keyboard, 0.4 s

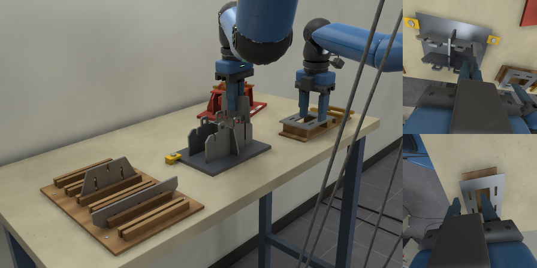R 296 371 1045, 0 100 0, -68 0 74, 48. L 75 318 995, 0 100 0, 73 0 68, 9. Base. Camera 438, -2 37 93, 100 4 0

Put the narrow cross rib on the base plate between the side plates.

L> f31 w1 x9
